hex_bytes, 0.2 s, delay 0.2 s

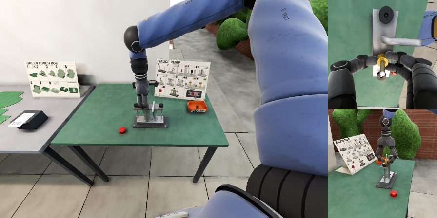R -111 458 539, 1 100 -1, -1 -1 -100, 14, tips 0 -21 158, 15 16 160, -15 15 160. Camera 607, 0 67 74, 100 0 0

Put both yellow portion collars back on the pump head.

7FF800800800800800FF9800800800800800800800800800
